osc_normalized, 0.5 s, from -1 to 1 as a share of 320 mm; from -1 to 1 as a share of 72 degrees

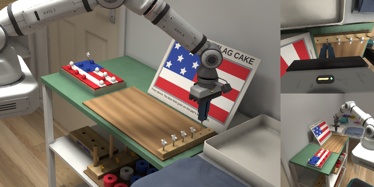R 664 -336 94, 0 0 -100, -97 -23 0, 6. Base. Camera -118 -1354 803, 42 79 -45, 89 -44 5

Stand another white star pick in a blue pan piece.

[-0.083, 0.283, 0.161, 0.009, 0.001, 0.000, 1.00, 0.000, 0.000, 0.000]
